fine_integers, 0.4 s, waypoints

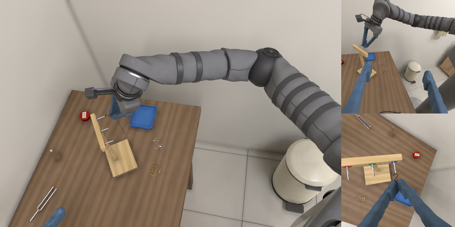R 656 -29 209, 37 22 -90, 90 -33 29, 0. L 380 220 347, 18 -90 -39, -98 -20 1, 124. Camera 154 116 957, 43 -30 -85, -68 -73 -9
65570,-2910,20908,24305,17938,6859,0,38014,22040,34731,16708,-13642,10994,12400

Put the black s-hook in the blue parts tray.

65301,-3632,21211,24324,17951,6818,0,38010,22030,34733,16712,-13644,10986,12400
